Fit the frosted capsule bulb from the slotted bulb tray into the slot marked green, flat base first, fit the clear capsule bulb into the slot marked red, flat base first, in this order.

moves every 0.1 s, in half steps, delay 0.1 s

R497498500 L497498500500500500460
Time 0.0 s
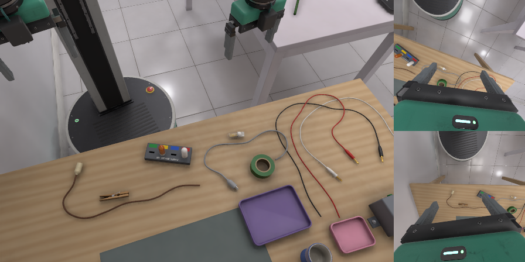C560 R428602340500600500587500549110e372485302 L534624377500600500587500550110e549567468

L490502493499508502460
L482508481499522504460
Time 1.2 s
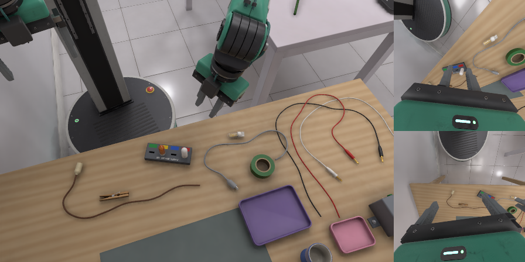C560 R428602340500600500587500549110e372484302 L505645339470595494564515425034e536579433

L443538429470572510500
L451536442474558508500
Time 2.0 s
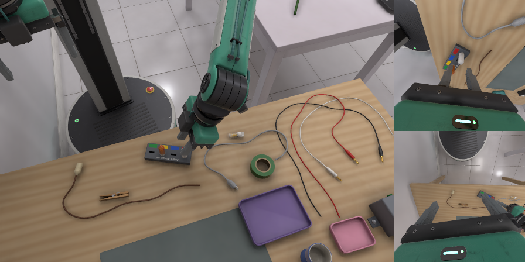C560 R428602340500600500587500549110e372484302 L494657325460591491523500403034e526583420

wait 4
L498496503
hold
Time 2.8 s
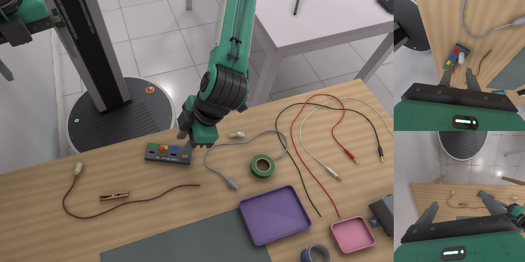C560 R428602339500600500587500549110e372485302 L494656326461591491523500403034e526583420

L500512500
L500526497500498500496
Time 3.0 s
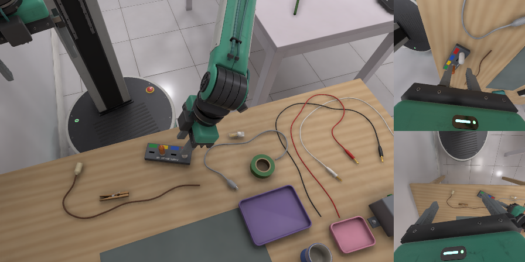C560 R428602339500600500587500549110e372485302 L494658325461591491523500403034e525583420

L497536498
L499538502
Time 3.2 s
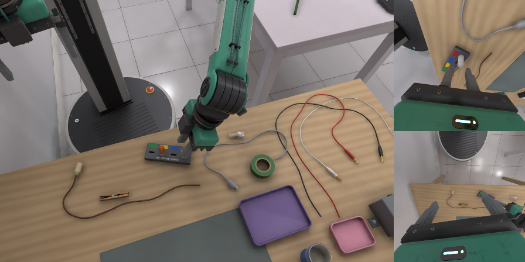C560 R428602339500600500587500549110e372485302 L494662325460591490524500403030e523584419

L498528503
L499516502
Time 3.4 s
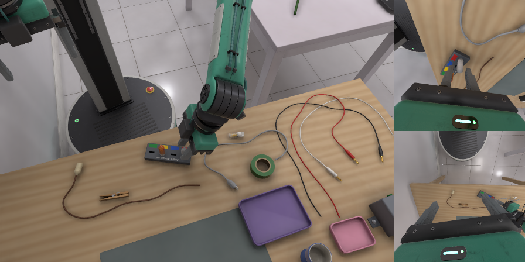C560 R428602339500600500587500549110e372485302 L494665325460591491524500403030e522585418

hold
L500500503
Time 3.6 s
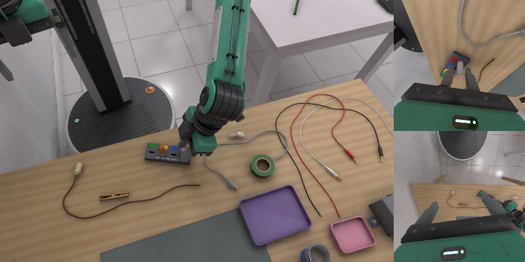C560 R428602339500600500587500549110e372485302 L494666325460591490524500403030e521585418

L500498503500500500482
hold
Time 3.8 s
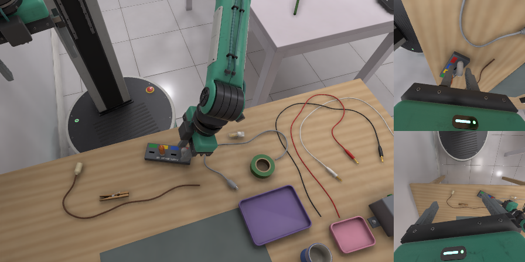C560 R428602339500600500587500549110e372485302 L494666325460591491524500403030e521585418

L499498502
hold
